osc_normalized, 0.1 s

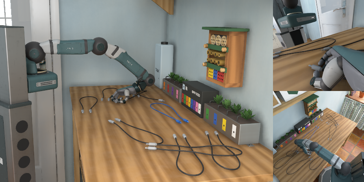R 423 -240 0, -75 -21 -63, -27 96 0, 10, tips 17 30 106, 18 65 108, 6 43 74. Base. Camera -799 -1538 479, 71 67 -22, 69 -73 2

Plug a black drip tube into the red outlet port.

[0.000, 0.000, 0.000, 0.000, 0.000, 0.000, 0.81, 0.000, 0.000, 0.000, 0.000, 0.000, 0.000, 0.000, 0.000, 0.000, 0.000, 0.000, 0.000]
